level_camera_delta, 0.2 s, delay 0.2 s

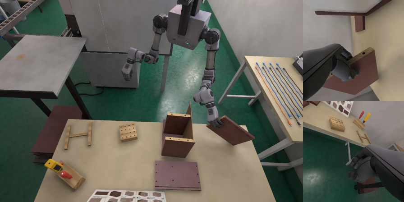R -163 945 970, 1 100 0, -50 0 -86, 17, tips 15 31 124, 22 63 125, 5 63 125, -11 40 66, -27 37 59. L 496 933 520, 71 60 -37, 45 0 89, 11, tips 16 -33 124, 22 -60 126, 5 -58 125, -12 -57 122, -30 -55 109. Base. Camera 1855, 3 79 61, 100 -3 0

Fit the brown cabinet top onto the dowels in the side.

R500500500500500500501t500500500i500500500m500501500r500500500l500500500 L511453494515499529489t508447462i497534482m500514492r501509496l498502499 B500500500
